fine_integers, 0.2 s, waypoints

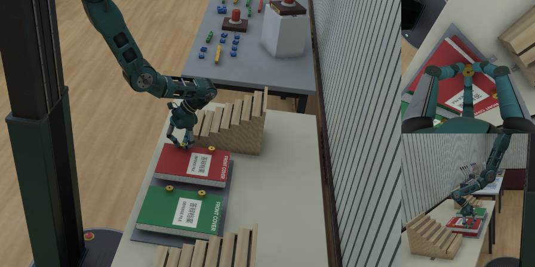R 318 205 815, 0 0 -100, 96 26 0, 17, tips 0 -16 150, 15 8 150, -15 9 151. Base. Camera 556 -1265 1900, -10 82 -57, 99 16 6
31765,20517,81507,-19043,-24949,5,1703,0,-1635,15037,1461,844,15037,-1492,861,15077,0,0,0

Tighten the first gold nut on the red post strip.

31855,20498,81609,-20738,-23560,3,205,0,629,13644,-1443,-843,12748,1607,-938,12677,6,0,-2
